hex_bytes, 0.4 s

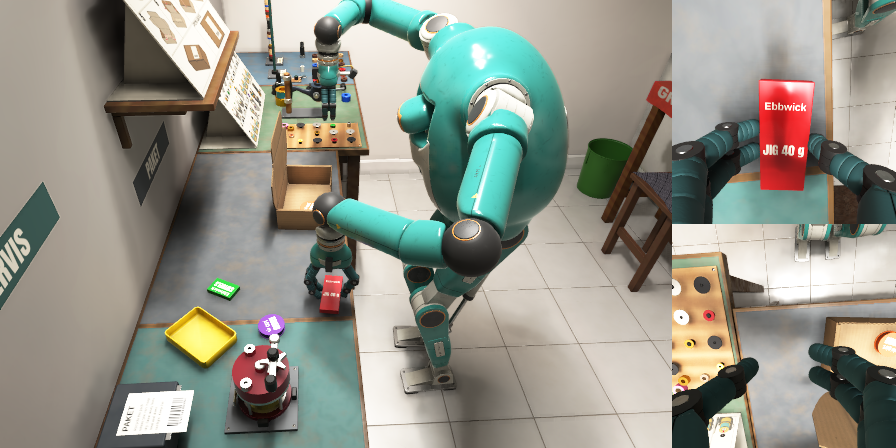R -21 635 1312, 0 100 0, 4 0 -100, 44, tips 0 -31 146, 12 30 146, -12 30 147. L -8 806 740, 1 100 0, 99 -1 -12, 39, tips 0 29 146, 12 -28 147, -12 -28 147. Base. Camera 838, 0 63 77, 100 0 0

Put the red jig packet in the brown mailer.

800800800800800800A5D8008008008008008008008008008017FB708800800800CDB800800800800800800800800800800800800
